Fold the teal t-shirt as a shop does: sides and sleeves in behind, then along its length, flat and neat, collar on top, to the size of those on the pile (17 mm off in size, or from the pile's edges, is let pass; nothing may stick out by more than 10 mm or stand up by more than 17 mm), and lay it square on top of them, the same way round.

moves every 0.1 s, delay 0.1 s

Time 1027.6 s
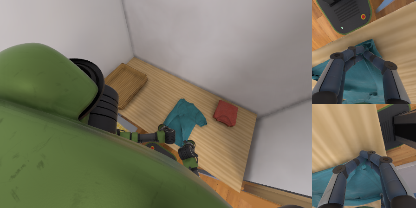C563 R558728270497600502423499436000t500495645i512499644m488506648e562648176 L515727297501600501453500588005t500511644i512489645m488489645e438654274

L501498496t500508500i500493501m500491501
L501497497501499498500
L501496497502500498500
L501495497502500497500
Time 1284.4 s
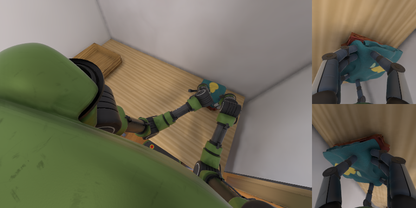C563 R612668339510591541434537434031t500475645i512523647m488523647e561655231 L583668354527591530517465592030t500524645i512477647m488477646e490652288

R499492500502500499500 L500493499502500499500
R499493500502500499500 L499494500
R499494500 L499495500501500499500i500501500
L499496500
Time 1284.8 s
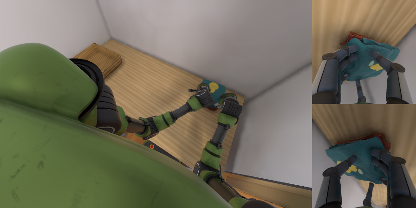C563 R612665339511590543435539435031t500475645i512524647m488523647e561655231 L583666354528591532517463591030t500524645i512476647m488477646e490652288

R499496500 L500496500
R500493500499500500500 L500493500
R500489500 L500489500
R500485501498500501500 L500484501499500501500
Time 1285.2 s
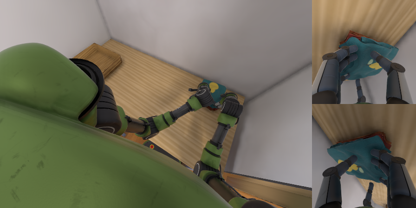C563 R612664339511590543435539435031t500475645i512524647m488523647e562655232 L583664354529590532517462591030t500524645i512477647m488477646e490652288

R501482502498500502500 L500481502
R504482506496500503500 L502481507497501502500
R507484510494500503500 L504485511495501502500
R509487515493500504500 L507487517493501503500
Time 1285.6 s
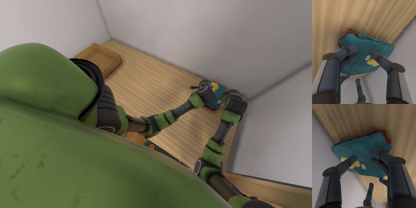C563 R613659340509591541434536434031t500475645i512524647m488523647e564654236 L584659355528591531517464592030t500524645i512477647m488477646e493650290

R511490518492500504500 L509490520492500503500
R512491519492500505500 L509491522491500504500
R512491519492500505500 L509492521491500504500
R512491519492500505500 L509491521491501504500
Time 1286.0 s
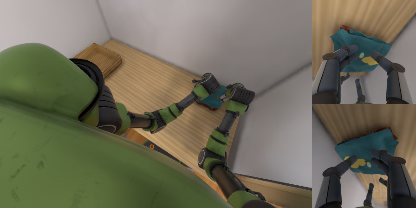C563 R616655346504595532433526431031t500475645i512524647m488523647e569650248 L587655361524595522519473594030t500524645i512477647m488477646e501646296

R512492519493500505500 L509491521492501503500
R513492518493501505500 L509491522492501503500
R513492518492501505500 L509492522492500503500
R512491519492500505500 L509492522492500503500
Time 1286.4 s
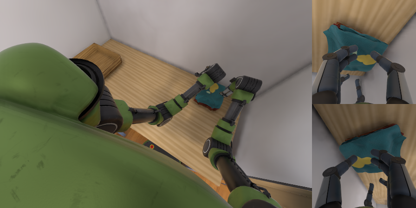C563 R621653352498597523431515429031t500475645i512524647m488523647e576643259 L590653368520597511521484596030t500524645i512477647m488477646e509639304

R512491519492500505500 L509492522492501503500
R512491519493500504500 L509491522492501503500
R511492518493500504500 L508491520492501503500
R510493515494500503500 L507493517493500503500
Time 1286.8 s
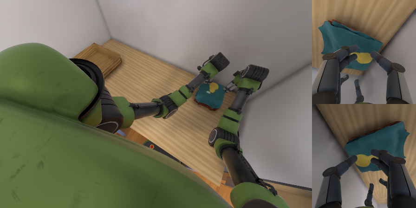C563 R626650360491599513430503428031t500475645i512524647m488523647e583631271 L594650377515599500522496597030t500524645i512477647m488477646e517628314

R507494511495500503500 L505494513494500502500
R505496507 L503496509
R502497504499500501500 L501497505498500501500
hold
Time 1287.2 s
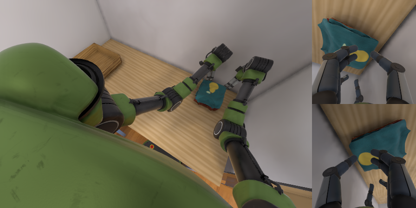C563 R628649363488599507430496428031t500475645i512524647m488523647e586626276 L596648381513599493522504597030t500524645i512477647m488477646e520622319

R500498500
hold
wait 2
L499500498
L499500497
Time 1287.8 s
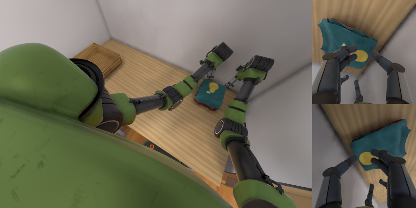C563 R629648364488599507430496428031t500475645i512524647m488523647e586626276 L596648382512599493522504597030t500524645i512477647m488477646e520622319

L497502493
L496505489
L494508483501500500500
L494509480501500501500
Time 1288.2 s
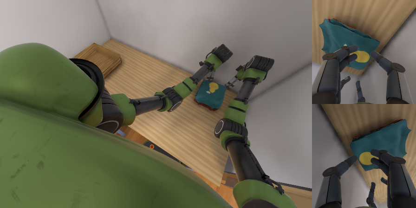C563 R629648364488599507430496428031t500475645i512524647m488523647e586626276 L595650379512599493522504597030t500524645i512477647m488477646e519623318

L493511479
L493511478501499501500
L493511478
L493510478
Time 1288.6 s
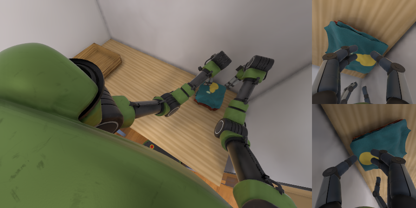C563 R629648364488599507430496428031t500475645i512524647m488523647e586626276 L593654372511599495522503598030t500524645i512477647m488477646e517629313

L493510479500500501500
L493511479
L494512480500499501500
L494513482501499501500
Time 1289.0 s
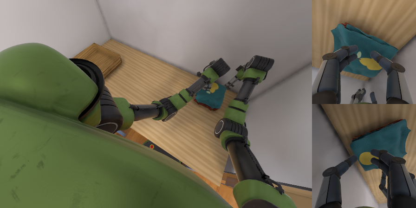C563 R629648364488599507430496428031t500475645i512524647m488523647e586626276 L591658365510599495521503598030t500524645i512477647m488477646e514634308

L496517486
L497519492
L498520497
L499518499
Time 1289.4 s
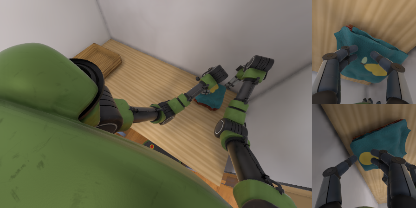C563 R629648364488599507430496428031t500475645i512524647m488523647e586626277 L590664361509599496521502598030t500524645i512477647m488477646e511637304

L499512500
L499507500
hold
L498500500
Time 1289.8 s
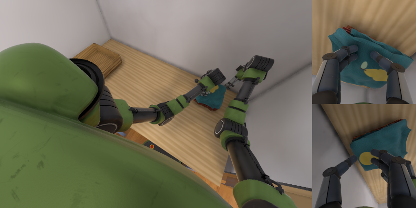C563 R629648364488599507430496428031t500475645i512524647m488523647e586625276 L590668361509599496521502598030t500524645i512477647m488477646e510638304

L497500500
L496499501
L496500501
L496499501
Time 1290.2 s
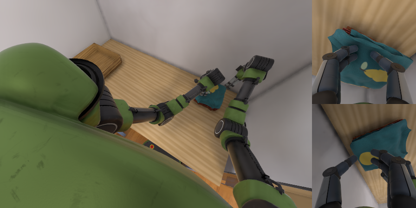C563 R629648364488599507430496428031t500475645i512524647m488523647e586626276 L589668361509599496521502598030t500524645i512477647m488477646e510639304

L495500501
L495499501
L496499501t500501500
L497499501i500499500
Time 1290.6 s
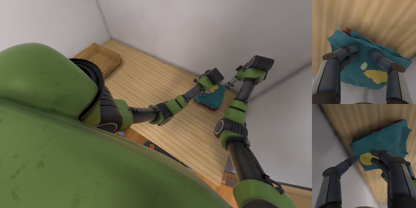C563 R629648364488599507430496428031t500475645i512524647m488523647e586626276 L588668362509599496521502598030t500524645i512477647m488477646e509639304

hold
hold
L499498499
L499497499
L499493499
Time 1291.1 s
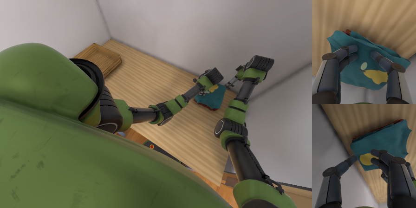C563 R629648364488599507430496428031t500475645i512524647m488523647e586626276 L588668362509599496521502598031t500524645i512477647m488477646e509639304

L500488500
L500484500
L501483501
L504486505t500499500
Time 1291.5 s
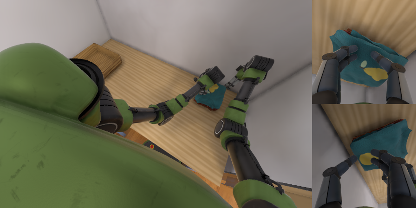C563 R629648364488599507430496428031t500475645i512524647m488523647e586626276 L588665362510599496521502598031t500525645i512477647m488477646e509638304

L507491510
L510495514
L511498515
L512498516
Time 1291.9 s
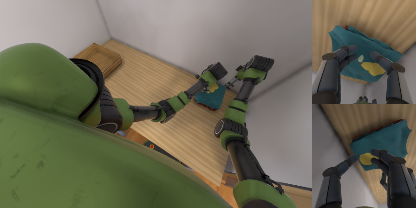C563 R629648364488599507430496428031t500475645i512524647m488523647e586626276 L591661366509599496521502598030t500524645i512477647m488477646e513634308

L512498515
L512498515
L510501514
L507506510
